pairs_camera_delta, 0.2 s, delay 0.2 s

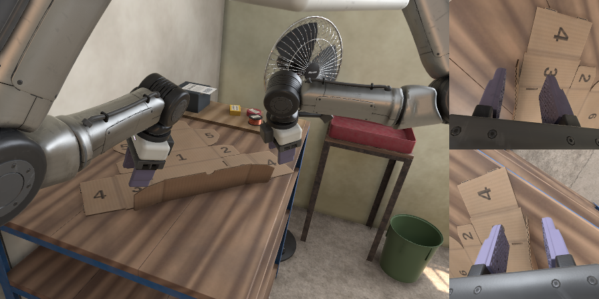R 137 2 814, 10 67 73, 31 68 -67, 44. L -179 45 679, -40 77 51, -41 -64 65, 44. Base. Camera 1329, 8 -88 -47

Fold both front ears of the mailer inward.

R: position x=+0 y=+0 z=+0 | L: position x=-5 y=+6 z=-9 rotation rx=+1.7 ry=-4.7 rz=-0.5 | base forward=+0 left=+0 turn_left=+0.0
